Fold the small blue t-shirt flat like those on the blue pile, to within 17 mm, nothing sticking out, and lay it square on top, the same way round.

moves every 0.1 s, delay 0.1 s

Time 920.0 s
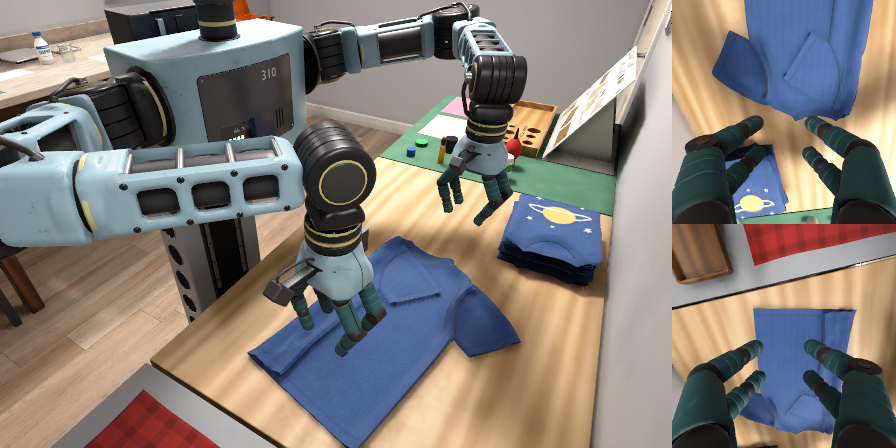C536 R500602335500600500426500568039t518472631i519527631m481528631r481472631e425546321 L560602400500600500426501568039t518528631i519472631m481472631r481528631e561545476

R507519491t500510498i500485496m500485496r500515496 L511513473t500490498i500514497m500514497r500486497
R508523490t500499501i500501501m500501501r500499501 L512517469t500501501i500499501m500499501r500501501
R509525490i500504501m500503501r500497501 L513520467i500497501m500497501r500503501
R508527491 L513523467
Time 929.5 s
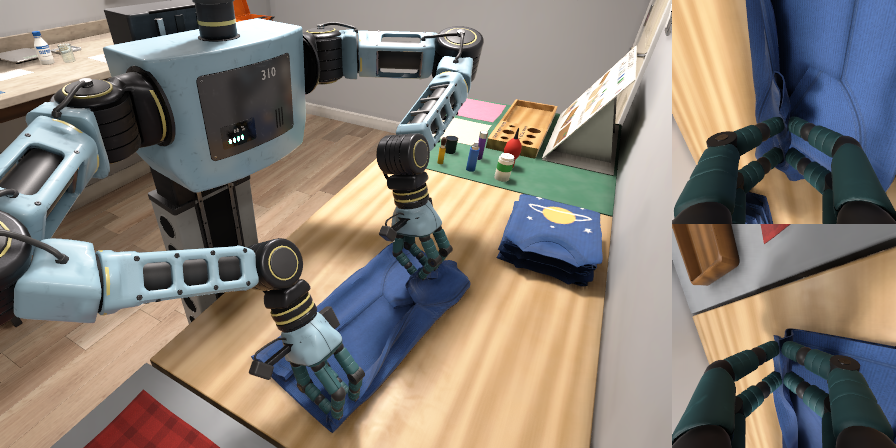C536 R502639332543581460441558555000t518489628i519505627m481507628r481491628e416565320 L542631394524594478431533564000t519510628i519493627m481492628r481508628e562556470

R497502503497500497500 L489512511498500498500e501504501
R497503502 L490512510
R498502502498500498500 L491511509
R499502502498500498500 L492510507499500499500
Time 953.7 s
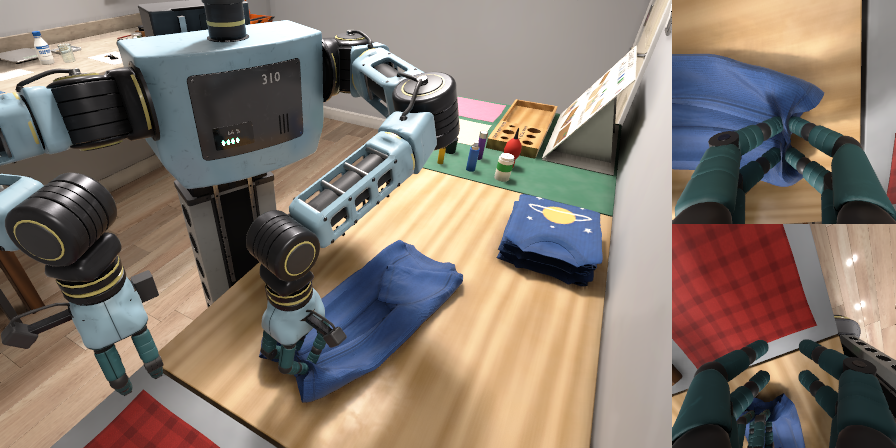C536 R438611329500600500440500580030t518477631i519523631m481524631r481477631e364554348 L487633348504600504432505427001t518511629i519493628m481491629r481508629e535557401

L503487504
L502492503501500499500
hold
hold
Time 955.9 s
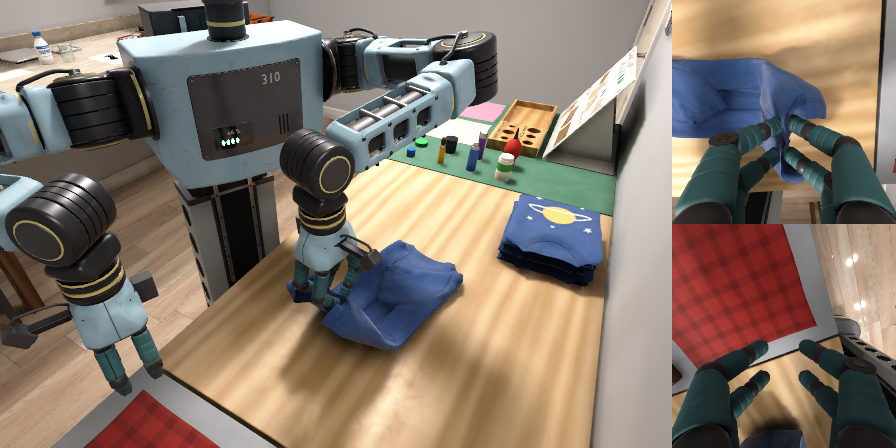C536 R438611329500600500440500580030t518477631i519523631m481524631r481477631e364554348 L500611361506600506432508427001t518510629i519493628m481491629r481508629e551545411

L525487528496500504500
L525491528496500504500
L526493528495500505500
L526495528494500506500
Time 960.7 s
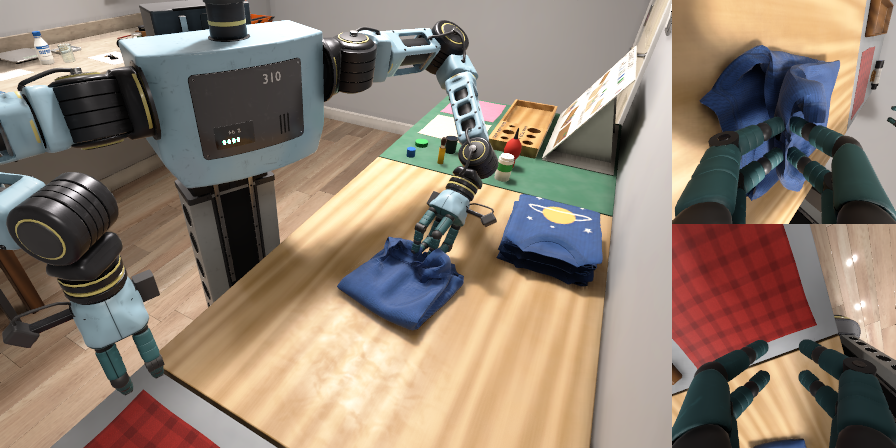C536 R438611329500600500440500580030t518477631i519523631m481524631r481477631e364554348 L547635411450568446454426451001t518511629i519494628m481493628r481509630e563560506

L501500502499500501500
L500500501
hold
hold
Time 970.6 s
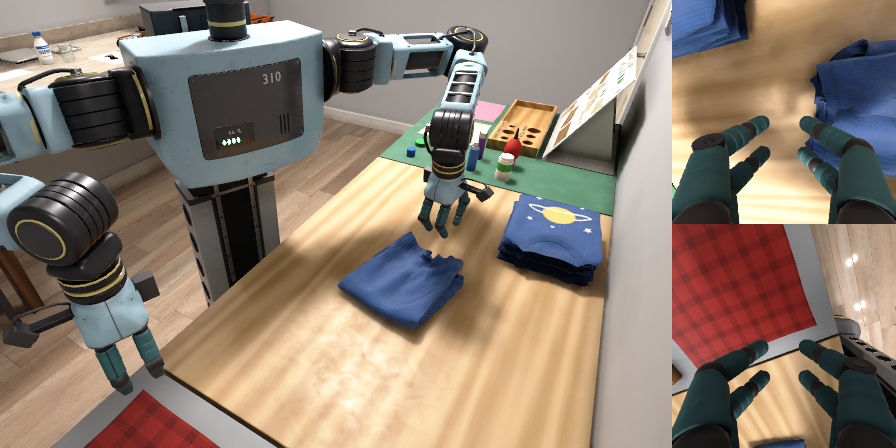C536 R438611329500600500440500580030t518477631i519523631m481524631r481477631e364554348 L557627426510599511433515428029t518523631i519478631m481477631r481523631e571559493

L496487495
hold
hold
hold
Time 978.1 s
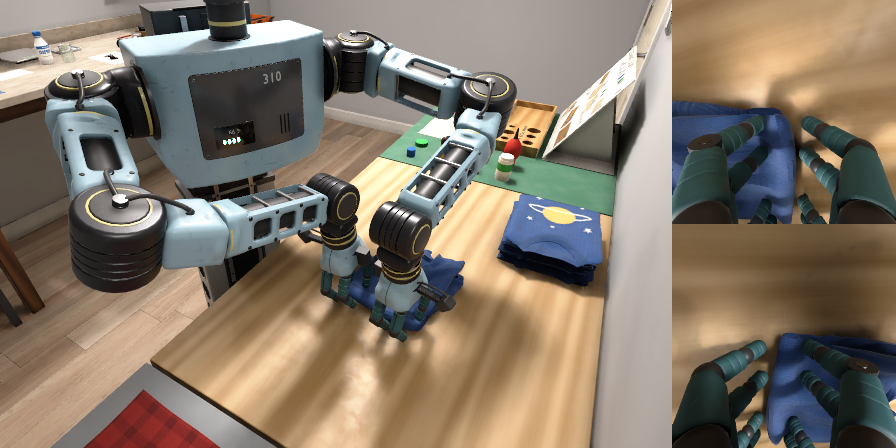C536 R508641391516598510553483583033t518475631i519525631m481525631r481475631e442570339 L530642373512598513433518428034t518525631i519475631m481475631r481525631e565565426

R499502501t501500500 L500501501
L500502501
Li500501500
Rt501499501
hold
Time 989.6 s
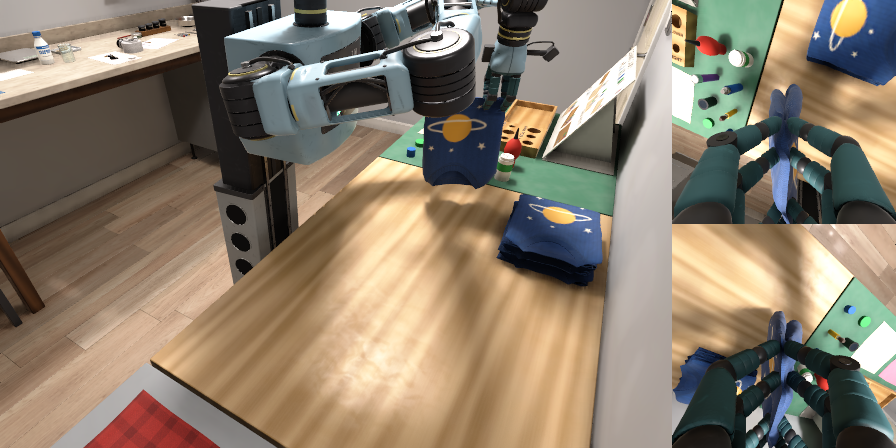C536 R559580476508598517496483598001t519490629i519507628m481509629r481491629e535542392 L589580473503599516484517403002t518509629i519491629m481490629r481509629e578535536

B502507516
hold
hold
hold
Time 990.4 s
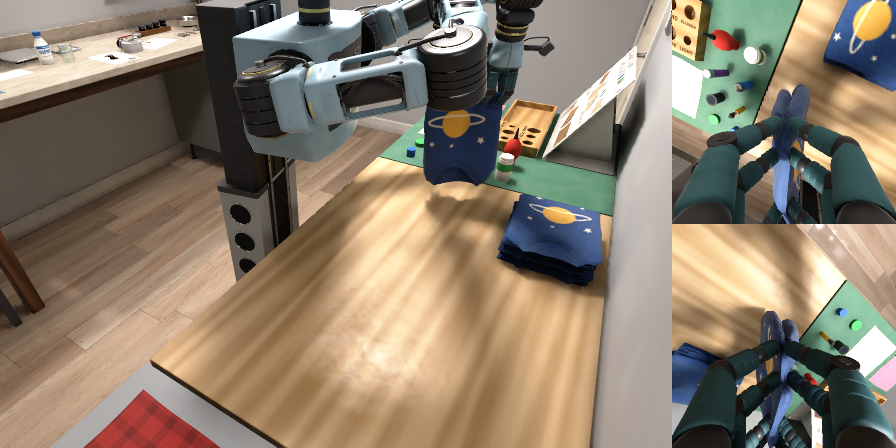C536 R560580482508598518492483598001t519490629i519507628m481509629r481491629e541542399 L590580480502599517488517402002t518509629i519491629m481490629r481509629e576535545

hold
hold
hold
hold
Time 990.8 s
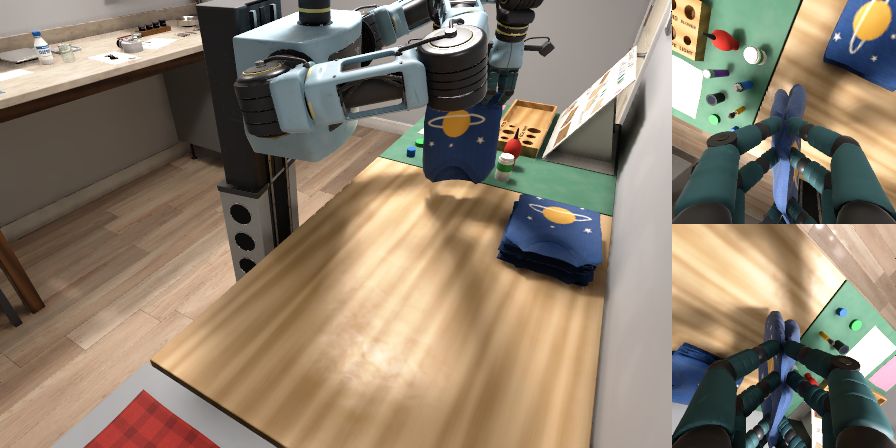C536 R560579481508598518492483598001t519490629i519507628m481509629r481491629e541542399 L590580480502599517488517402002t518509629i519491629m481490629r481509629e576535545

hold
hold
hold
hold
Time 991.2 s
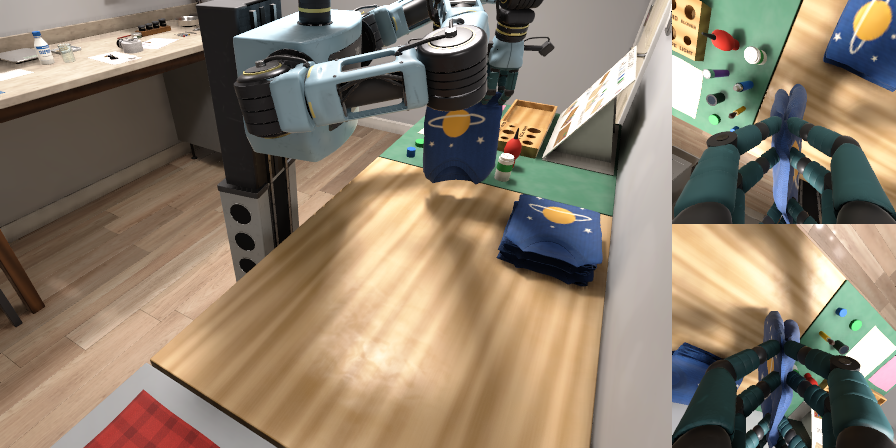C536 R560580482508598518492483598001t519490629i519507628m481509629r481491629e541542399 L590580480502599517488517402002t518509629i519491629m481490629r481509629e576535545

hold
hold
hold
hold
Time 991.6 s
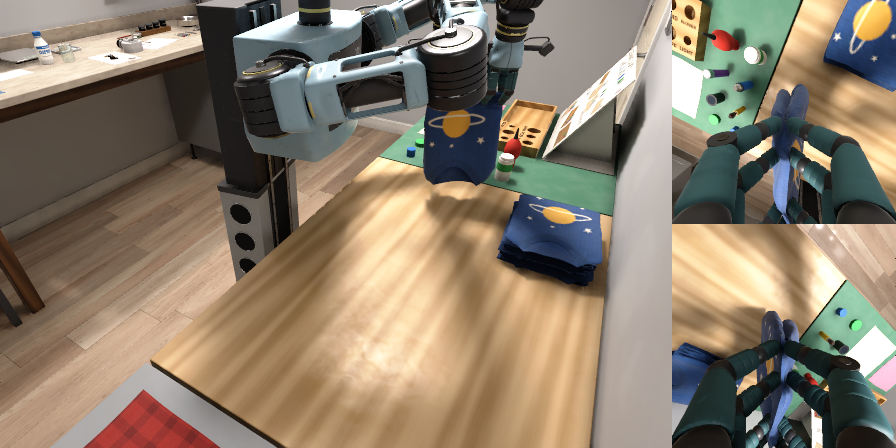C536 R560580482508598518492483598001t519490629i519507628m481509629r481491629e541542399 L590580480502599517488517402002t518509629i519491629m481490629r481509629e576535545

hold
hold
hold
hold
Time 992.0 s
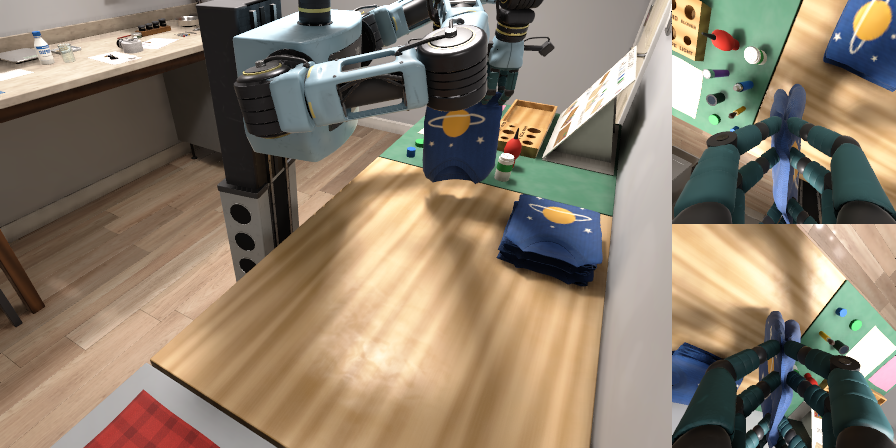C536 R560580482508598518492483598001t519490629i519507628m481509629r481491629e541542399 L590580480502599517488517402002t518509629i519491629m481490629r481509629e576535545

hold
hold
hold
hold
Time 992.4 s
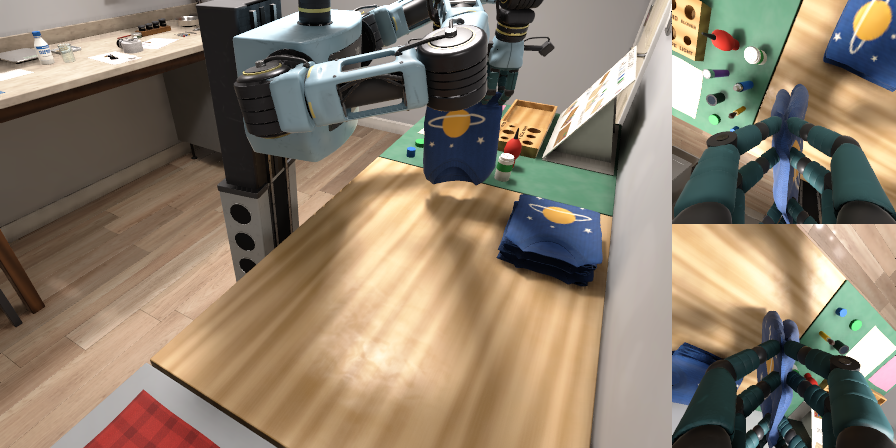C536 R560580482508598518492483598001t519490629i519507628m481509629r481491629e541542399 L590580480502599517488517402002t518509629i519491629m481490629r481509629e576535545

hold
hold
R497499496 L497499495
R496498492500501499500 L496498491499501499500
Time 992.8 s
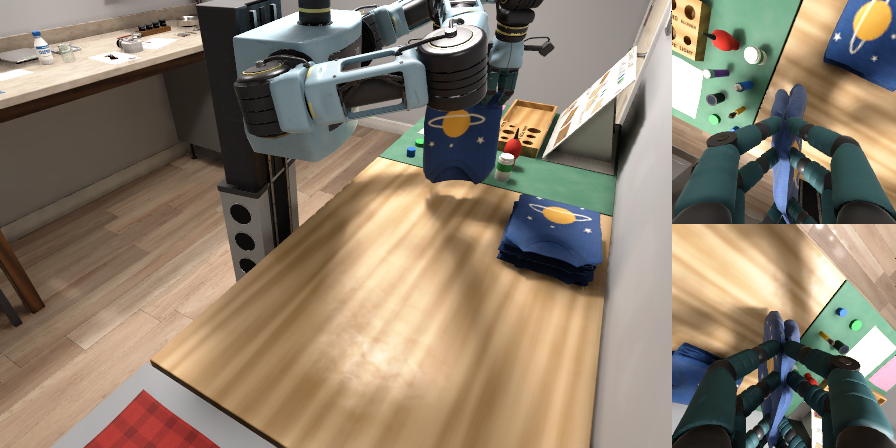C536 R560580482508598518492483598001t519490629i519507628m481509629r481491629e541542399 L590580480502599517488517402002t518509629i519491629m481490629r481509629e576535545

R495497488500502499500 L495497486499502499500
R495497486500503499500 L495496483498503498500
R495496484500503499500e495494484 L494495481498503498500
R495496483500503499500e493489482 L494495480498503498500
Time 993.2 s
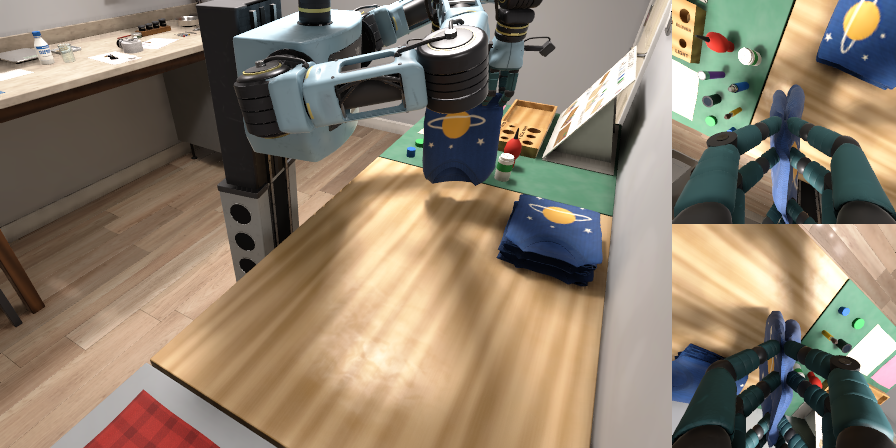C536 R559579478509598518494483598001t519490629i519507628m481509629r481491629e540541396 L589579476504599515486516402002t518509629i519491629m481490629r481509629e576535542

R495495481500503499500e489480479 L494495478498503498500
R494496480500504499500e485473478 L494495477497503498500
R495495478500504498500e482470477 L494495475497504498500
R495495477500504498500e480472477 L494495473496504498500
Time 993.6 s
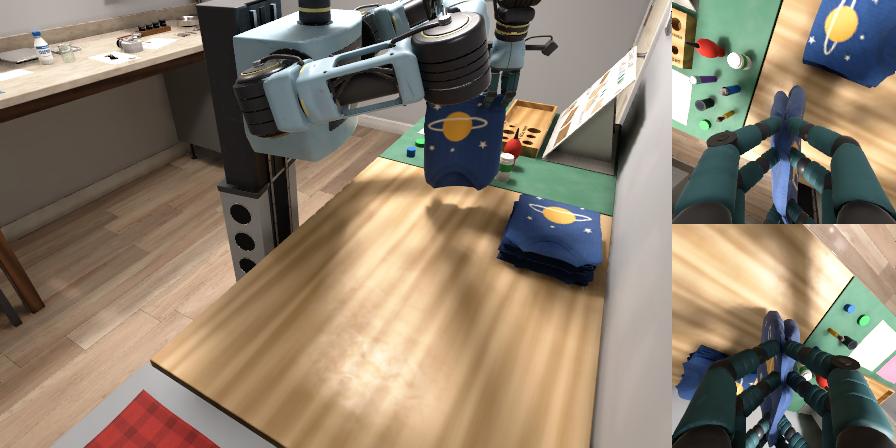C536 R558578472511598517498483598001t519490629i519507628m481509629r481491629e536534388 L587578468506599512483513402002t518510629i519491629m481490629r481509629e578533536

R496495476500504498500e480475478 L494495472496504497500
R496495475500504498500e480479479 L495495471496504497500
R497495474500504498500e480482478 L495495470495504497500
R497495473500505498500e480486478 L496495469495504497500
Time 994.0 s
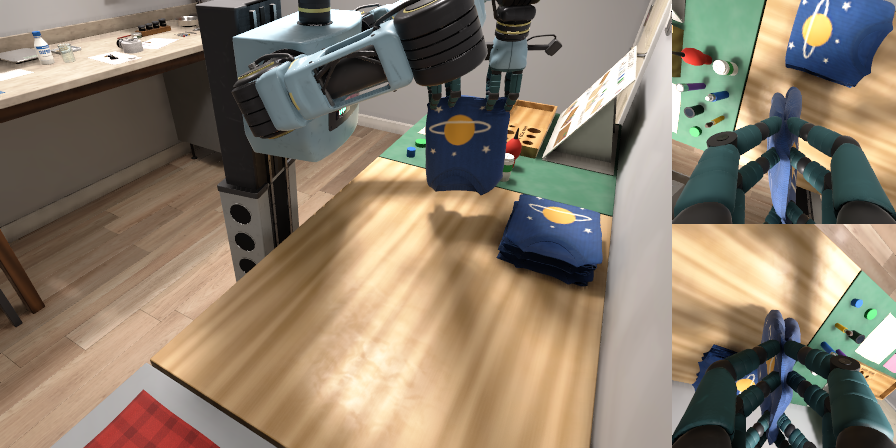C536 R558576465514598517501483598001t519490629i519507628m481509629r481491629e531528383 L586576460509599509479510403002t518510629i519491629m481490629r481509629e578532532

R498495473500505498500e480489478 L496496468495505497500
R498496473500505498500e481492478 L497496468494505497500
R499496472499505497500e482495478 L498496467494505497500
R500497472499505497500e483498478 L498496467494504497500
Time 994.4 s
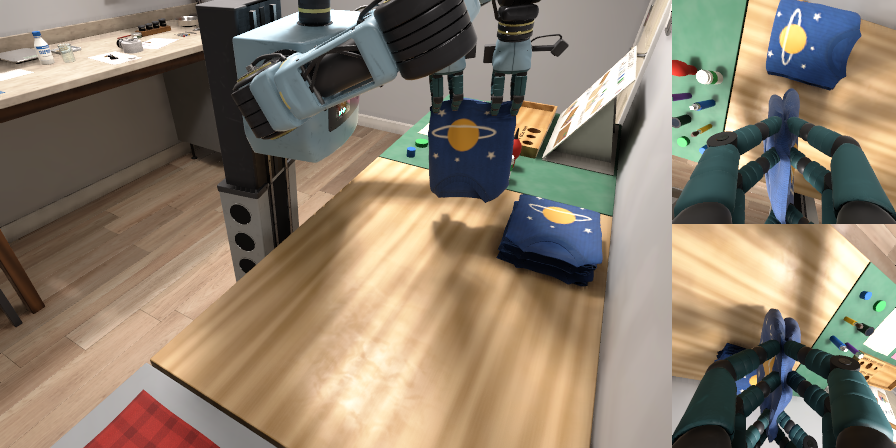C536 R557575457517597517506482598001t519490629i519507628m481509629r481491629e525524376 L586575450512599503474506403002t518510629i519491629m481490629r481509629e579531525

R501497471499505497500e483500479 L499497467493504497500
R502497471499505497500 L500498467493504497500
R503497471499505497500 L501498466492504497500
R503498470499505497500 L502498466492504498500
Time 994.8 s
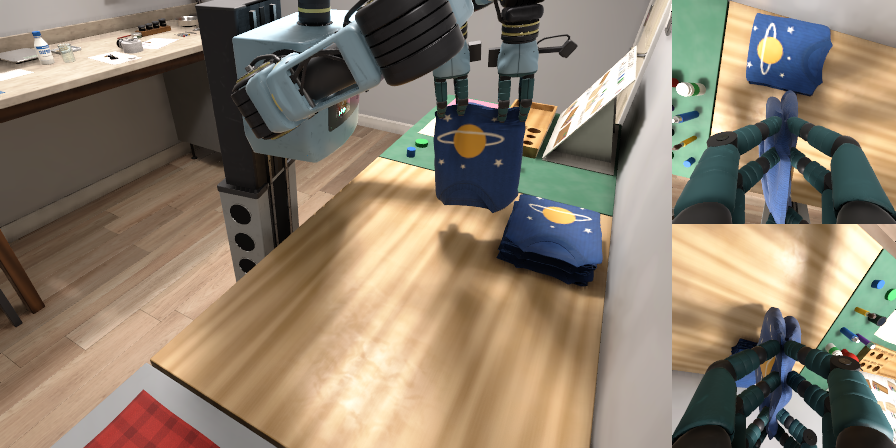C536 R558574447522597515511482598001t519490629i519507628m481509629r481491629e518523368 L586574438515599495470500405002t518510629i519491629m481491629r481509629e579530517

R504498469499505497500 L503498465492504498500
R505498468499505497500 L504498464491505498500
R507498468499505496500 L505498463491504497500
R509498468499505496500 L506498463490504497500
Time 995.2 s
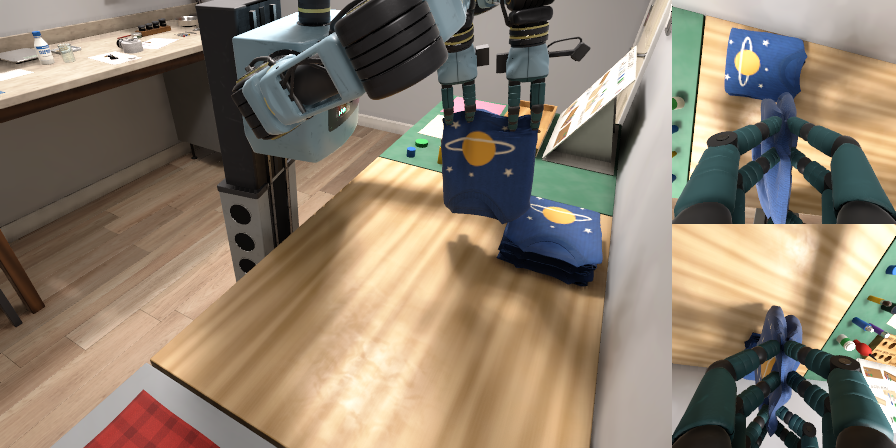C536 R560574438525596513516483597001t519490629i519507628m481509629r481491629e514525363 L587574428517598487466493406002t518510629i519491629m481491629r481509629e579531512

R510499468498505496500 L507499464490504498500
R511499469498505496500 L509499465490504498500
R512499470498505496500 L510499466490503498500
R513499471498505496500 L511499468490502498500
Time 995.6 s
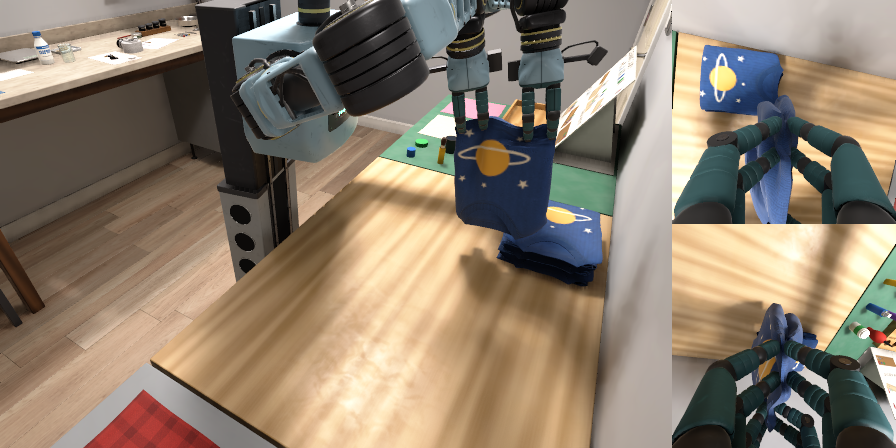C536 R564574426530595510521483596001t519490629i519507628m481509629r481490629e508528356 L590573415518595476461484409002t518510629i519492629m481491629r481509629e578533504

R513499473498505497500 L512499470490502498500
R514499474498504497500 L513500471490502498500
R515499477498504497500 L514500473491501498500
R516499479498504496500 L515500475491500498500
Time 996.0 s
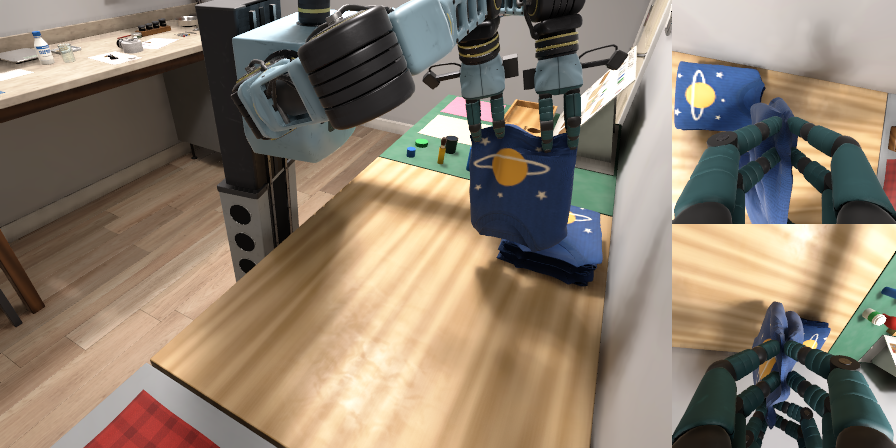C536 R568574419533594508524484596001t519490629i519507628m481509629r481490629e505529354 L594573406519593467459477412002t518510629i519492629m481491629r481509629e577535500

R518500480498504496500 L516502477491500498500
R519502480498504496500 L517504478491500497500
R520505481498504496500 L518506478491500497500
R520507482498503497500 L519509479491499498500
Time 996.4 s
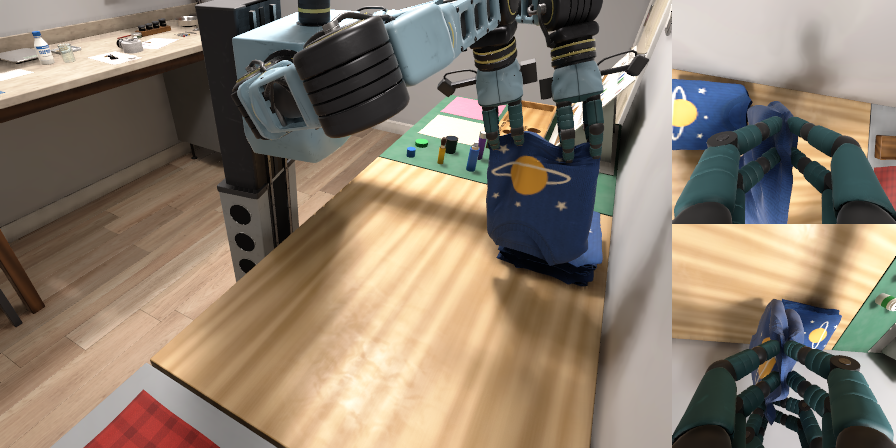C536 R574574412537593505528484595001t519489629i519507628m481509629r481490629e504531352 L599574398520589459459470414002t518510629i519492629m481491629r481509629e577537496

R519509484498503497500 L519511481492499498500
R518510486498503497500 L517512483493499498500
R516510489498502497500e503502501 L515512486494499498500
R514511491498502497500 L513512489494499498500
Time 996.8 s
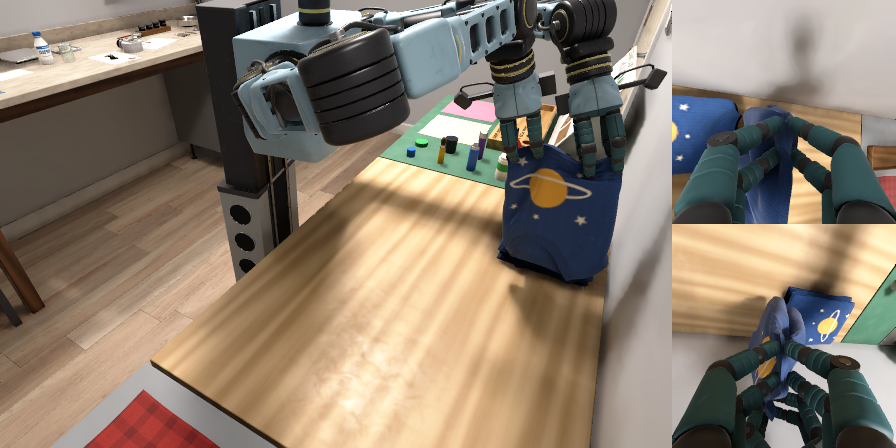C536 R581577406539592502531485594001t519489629i519507628m481509629r481490629e505533352 L605578392522585453459464416002t518510629i519492629m481491629r481509629e576541493

R512510495498501497500 L512513493r500465474
R510511498 L511513497496499499500
R510511502498500498500 L510513500497499499500
R509512504 L509513503497499499500
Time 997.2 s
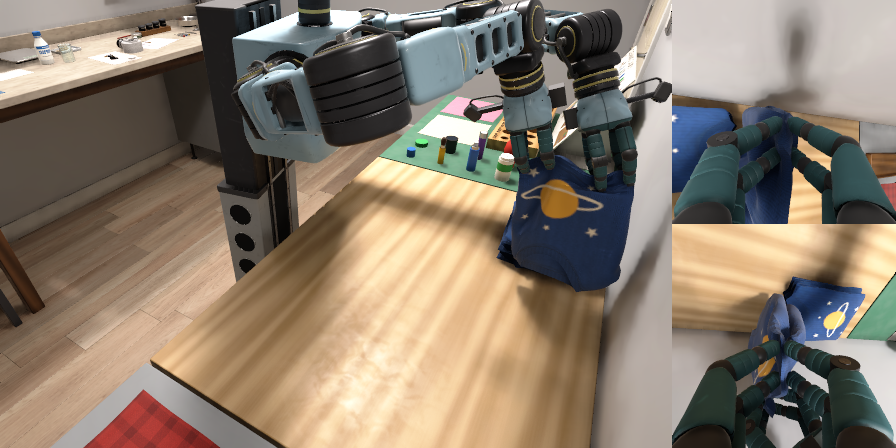C536 R585581403541591500531486594001t519489629i519507628m481509629r481490629e506534352 L609582389524583449459461418002t518510629i519492629m481491629r481509629e577545491

R508512506498500499500 L508513505
R506510507 L507512506
R504507507 L504509505
R501503505499500499500
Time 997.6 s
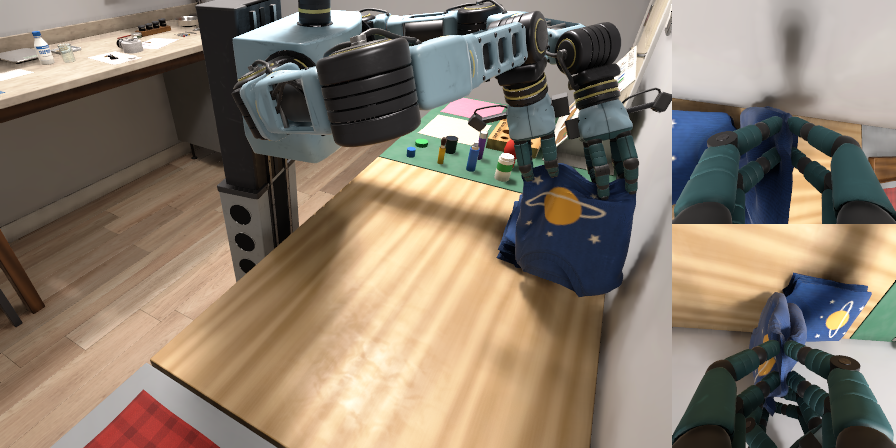C536 R588585404542591498531487594001t519489629i519507628m481509629r481490629e508535353 L612586390524582448459460418002t518510629i519492629m481491629r481509629e578546492

hold
L500500501
hold
hold
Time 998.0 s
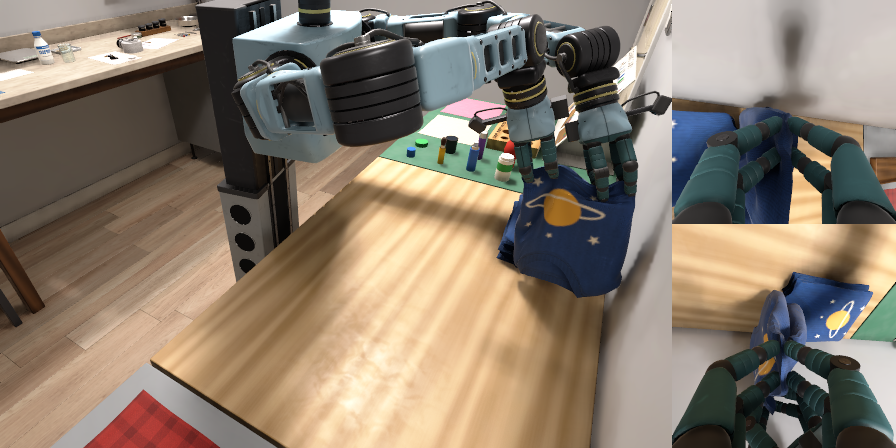C536 R588586405542591498532488594001t519489629i519507628m481508629r481490629e509535354 L612586390524582448459460418002t518510629i519492629m481491629r481509629e578547493

hold
hold
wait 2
R498496502 L499496500
R497493502500499500500 L498493500
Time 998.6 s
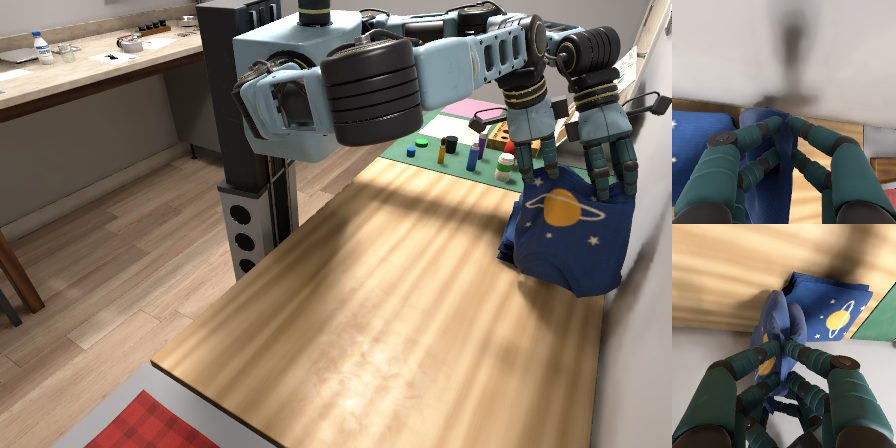C536 R588586405542591498532488594001t519489629i519507628m481508629r481490629e509535354 L612587390524582448459460418002t518510629i519492629m481491629r481509629e578547493

R495489501500499501500 L497490499
R494487501 L495488499500501500500
R492486500500500502500 L494487498501501500500
R491486500 L493487497502501501500
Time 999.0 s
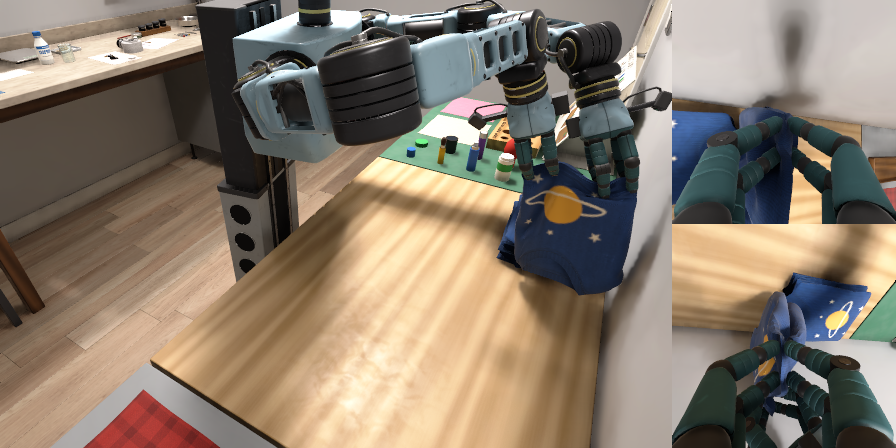C536 R587583404541591498531488594001t519489629i519507628m481508629r481490629e508534353 L611584390524582448459460418002t518510629i519492629m481491629r481509629e578546492

R490487499501500502500 L491489496502501501500
R490489498501499502500 L490490495502501501500
R489491496501499503500 L489493494503501501500
R487494495501499504500 L488496493503501502500
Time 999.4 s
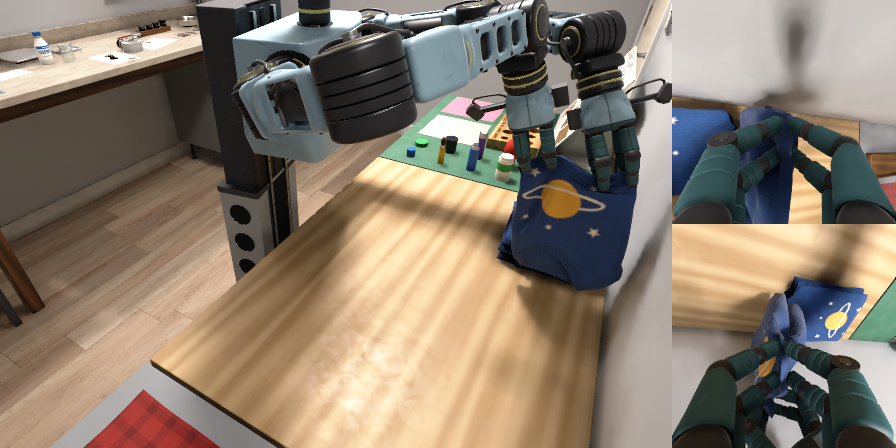C536 R585580403539592499531488594001t519489629i519507628m481508629r481490629e507534353 L609581389522583450459461418002t518510629i519492629m481491629r481509629e576544490

R485497493501499505500 L486500492504502503500
R484499492501499505500 L485502490504502503500
R485501493501499505500 L485503491504502503500
R487503494 L487504492503501502500
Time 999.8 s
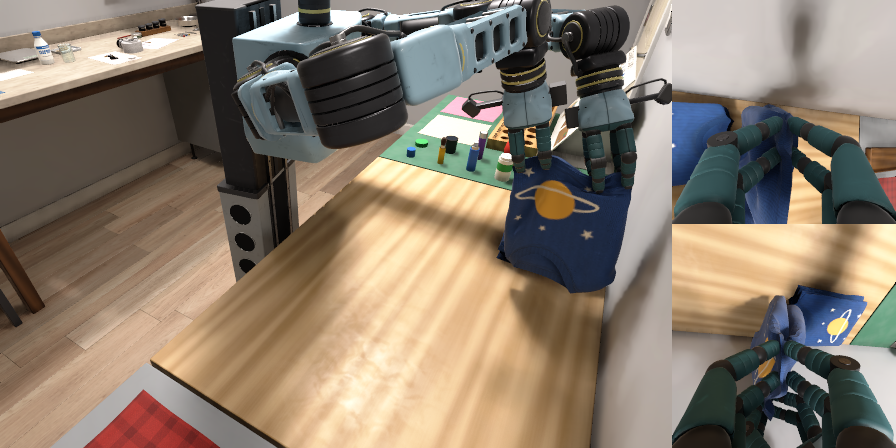C536 R581579401535594501531488594001t519489629i519507628m481508629r481490629e504534351 L606580386519586453458464417002t518510629i519492629m481491629r481509629e573544485

R491505498 L491506496
R495507500500500501500 L495508499501500501500
R497508502 L497510501
R498510502 L498511501
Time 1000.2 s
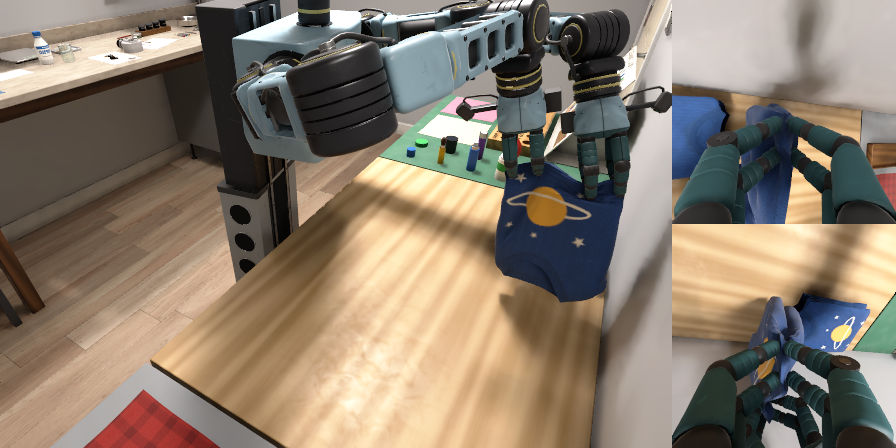C536 R578581399532595501531488594001t519489629i519507628m481508629r481490629e502535350 L602582384517588455458465416002t518510629i519492629m481491629r481509629e571544482

R499510502500500500500 L499511501
R499509502 L499509501
R499506502 L499506502
hold
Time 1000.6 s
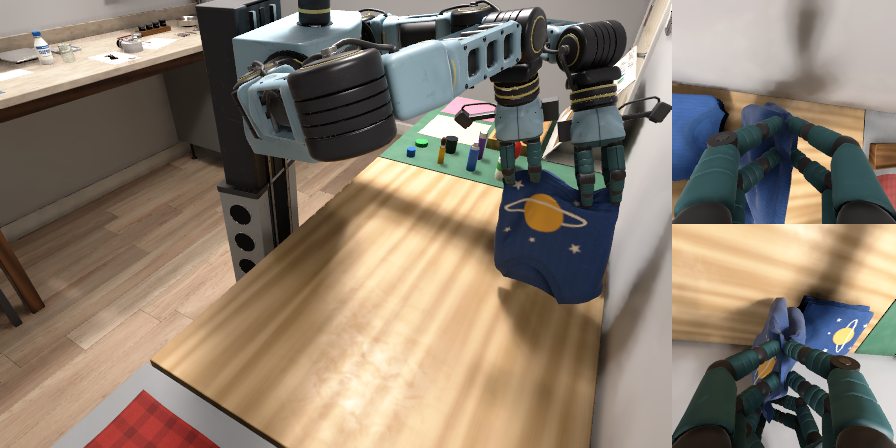C536 R578584399532595502531488594001t519489629i519507628m481508629r481490629e502537349 L602586384517588456458465416002t518510629i519492629m481491629r481509629e572546482

hold
L499500501
hold
hold
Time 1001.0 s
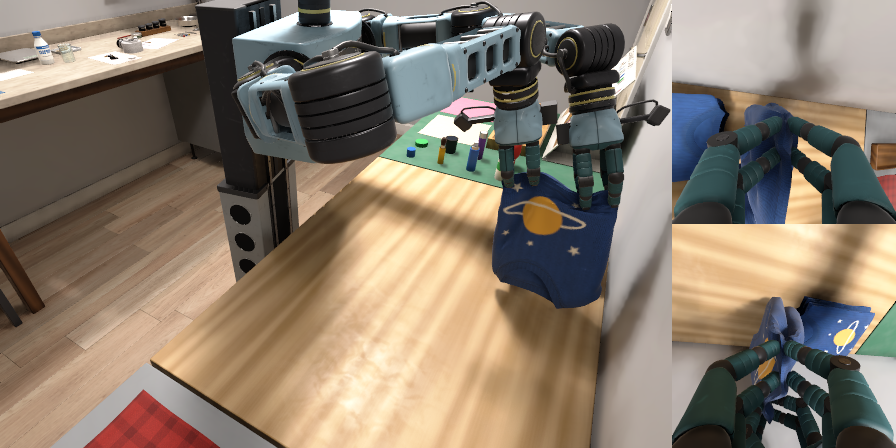C536 R578585399531595502531488594001t519489629i519507628m481508629r481490629e502537349 L602587384517588456458465416002t518510629i519492629m481491629r481509629e572546482

hold
hold
hold
hold
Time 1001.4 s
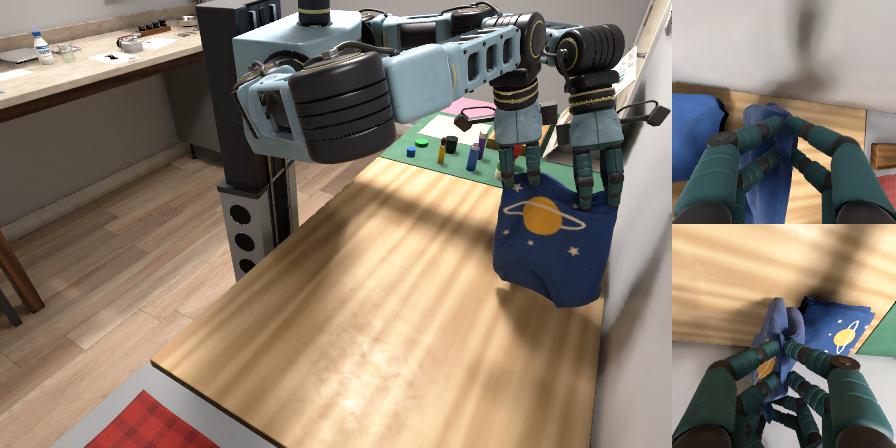C536 R578585399531595502531488594001t519489629i519507628m481508629r481490629e502537349 L602587384517588456458466416002t518510629i519492629m481491629r481509629e572546482

R501499505 L501499504
R502499508 L503500507
R504499511 L505500511
R506499514 L505500513499501500500
